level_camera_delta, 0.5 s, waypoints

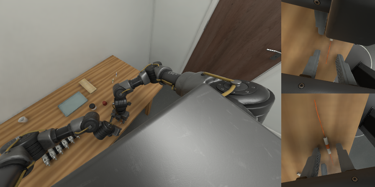R -149 718 211, -12 96 -26, 91 0 -41, 34. L -172 718 160, 12 96 26, 91 0 -42, 34. Base. Camera 738, 0 84 54, 100 0 0

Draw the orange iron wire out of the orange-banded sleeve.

R500505499500500500466 L501505502500500500500 B500500500
